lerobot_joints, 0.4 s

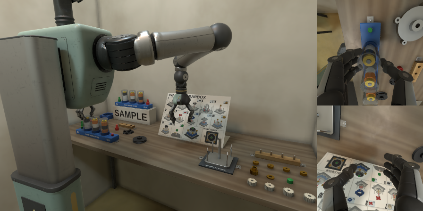R joints 108 59 -120 115 -73 2 43, 460 -324 984, 0 -1 -100, -20 98 -1, 66, tips 0 -43 145, 23 41 146, 0 42 146, -23 41 146. L joints 102 61 -119 113 -73 0 -54, 443 343 950, -4 1 -100, 97 -25 -4, 48, tips 0 31 144, 23 -26 146, 0 -35 147, -23 -25 146. Torso joints 815. Base. Camera -486 -590 1291, 90 38 -22, 38 -92 -3
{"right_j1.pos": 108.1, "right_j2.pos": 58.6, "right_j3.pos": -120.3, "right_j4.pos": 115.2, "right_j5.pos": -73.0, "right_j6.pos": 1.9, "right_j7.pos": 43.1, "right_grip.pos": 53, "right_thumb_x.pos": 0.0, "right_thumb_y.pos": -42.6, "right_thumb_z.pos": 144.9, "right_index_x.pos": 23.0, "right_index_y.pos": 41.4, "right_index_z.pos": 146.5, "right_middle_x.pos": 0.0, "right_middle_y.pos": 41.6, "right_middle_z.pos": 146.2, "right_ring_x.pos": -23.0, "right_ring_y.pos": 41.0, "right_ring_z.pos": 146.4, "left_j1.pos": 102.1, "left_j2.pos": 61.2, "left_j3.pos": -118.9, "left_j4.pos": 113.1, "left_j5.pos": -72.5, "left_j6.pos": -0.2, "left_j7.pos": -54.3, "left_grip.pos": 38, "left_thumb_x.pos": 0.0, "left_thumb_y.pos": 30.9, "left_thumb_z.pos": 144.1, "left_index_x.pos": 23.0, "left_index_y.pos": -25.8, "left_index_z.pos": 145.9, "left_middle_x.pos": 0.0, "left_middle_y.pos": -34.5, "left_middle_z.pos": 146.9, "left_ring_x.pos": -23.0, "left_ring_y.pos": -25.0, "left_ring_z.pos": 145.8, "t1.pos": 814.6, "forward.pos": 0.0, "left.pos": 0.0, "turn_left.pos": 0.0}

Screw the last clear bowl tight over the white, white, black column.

{"right_j1.pos": 108.1, "right_j2.pos": 58.6, "right_j3.pos": -120.3, "right_j4.pos": 115.1, "right_j5.pos": -73.0, "right_j6.pos": 1.9, "right_j7.pos": 43.1, "right_grip.pos": 53, "right_thumb_x.pos": 0.0, "right_thumb_y.pos": -43.0, "right_thumb_z.pos": 144.7, "right_index_x.pos": 23.0, "right_index_y.pos": 41.9, "right_index_z.pos": 146.5, "right_middle_x.pos": 0.0, "right_middle_y.pos": 42.1, "right_middle_z.pos": 146.3, "right_ring_x.pos": -23.0, "right_ring_y.pos": 41.7, "right_ring_z.pos": 146.4, "left_j1.pos": 102.1, "left_j2.pos": 61.3, "left_j3.pos": -118.9, "left_j4.pos": 112.9, "left_j5.pos": -72.6, "left_j6.pos": -0.1, "left_j7.pos": -54.5, "left_grip.pos": 42, "left_thumb_x.pos": 0.0, "left_thumb_y.pos": 33.4, "left_thumb_z.pos": 143.4, "left_index_x.pos": 23.0, "left_index_y.pos": -28.3, "left_index_z.pos": 146.2, "left_middle_x.pos": 0.0, "left_middle_y.pos": -37.2, "left_middle_z.pos": 147.2, "left_ring_x.pos": -23.0, "left_ring_y.pos": -27.5, "left_ring_z.pos": 146.1, "t1.pos": 814.6, "forward.pos": -0.1, "left.pos": 0.0, "turn_left.pos": 0.0}
